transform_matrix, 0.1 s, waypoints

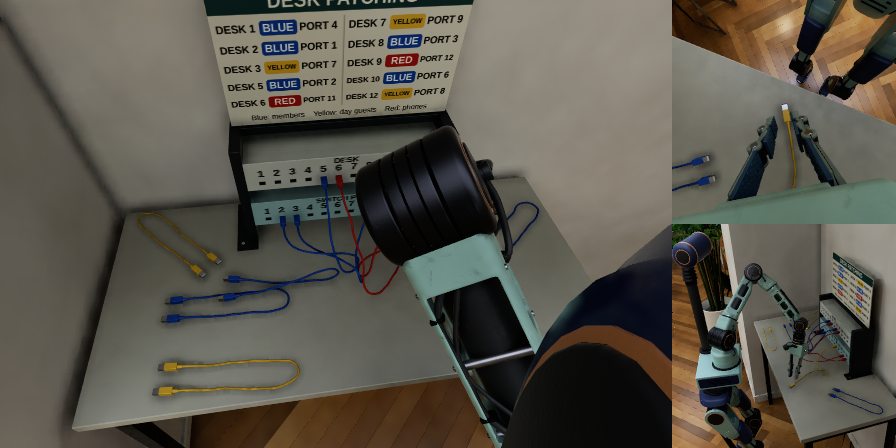R 373 -32 80, -22 -22 -95, -72 70 0, 27. Base. Camera -2 252 820, 64 -1 -77, 1 -100 2
matrix: -0.664 -0.716 -0.216 0.373 -0.680 0.698 -0.222 -0.032 0.310 -0.001 -0.951 0.080; gripper: 0.027
base: 0.000 0.000 0.000

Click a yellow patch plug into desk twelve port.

matrix: -0.685 -0.694 -0.221 0.371 -0.661 0.720 -0.212 -0.034 0.306 0.001 -0.952 0.071
